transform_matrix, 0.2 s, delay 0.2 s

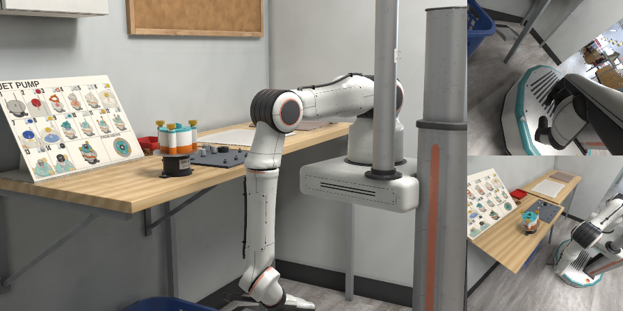R 139 271 378, -15 -8 -98, 29 -96 3, 15, tips 24 40 155, 25 95 157, 2 60 103, -14 57 94, -30 56 85. Base. Camera -777 1357 1174, 71 -68 -18, -70 -72 -2
matrix: 0.945 0.290 -0.154 0.139 0.281 -0.956 -0.081 0.271 -0.171 0.033 -0.985 0.378; gripper: 0.015; thumb: 0.024 0.040 0.155; index: 0.025 0.095 0.157; middle: 0.002 0.060 0.103; ring: -0.014 0.057 0.094; little: -0.030 0.056 0.085
base: 0.000 0.000 0.000

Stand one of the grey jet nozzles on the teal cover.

matrix: 0.944 0.290 -0.154 0.138 0.282 -0.957 -0.072 0.271 -0.168 0.025 -0.985 0.323; thumb: 0.024 0.040 0.154; index: 0.025 0.093 0.156; middle: 0.001 0.061 0.104; little: -0.029 0.055 0.084
